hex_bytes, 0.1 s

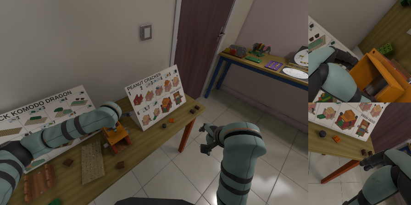R 201 446 233, 0 100 -3, 4 3 100, 81, tips 13 -10 103, 18 89 104, 3 90 105. L -216 498 347, -2 100 -1, 64 1 -77, 69, tips 13 3 105, 17 -79 106, 3 -79 106. Base. Head 2 40. Camera 1417, 0 70 71, 100 0 0

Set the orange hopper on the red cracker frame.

8008008008008008000008008008008008008008008008008037FD820800800800545800800800800800800800800800800800800800800
